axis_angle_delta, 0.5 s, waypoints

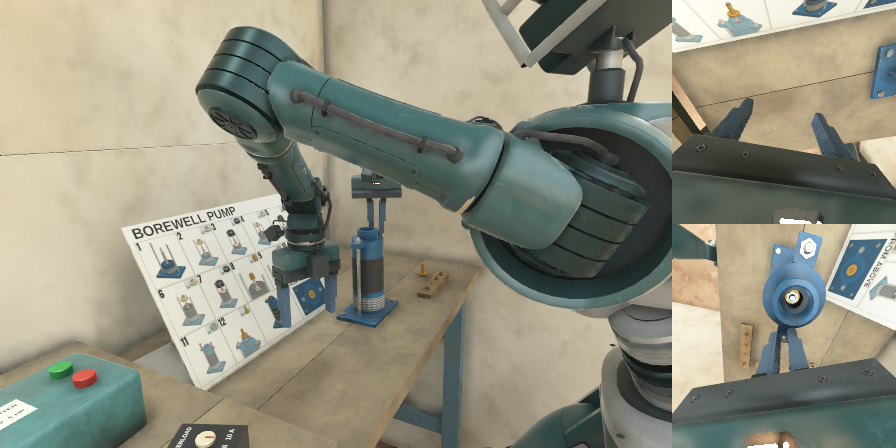R 446 -195 191, 1 -2 -100, 88 47 0, 12. L 439 94 100, 1 -1 -100, -39 -92 0, 82. Base. Camera 37 639 410, 52 -83 -22, -85 -52 -3

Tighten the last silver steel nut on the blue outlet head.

right position: 0.0 -0.1 0.0; rotation: -0.09 -0.10 -0.99 0.8; gripper: 2.7
left position: 0.0 0.0 0.0
base: 0.0 0.0 0.0
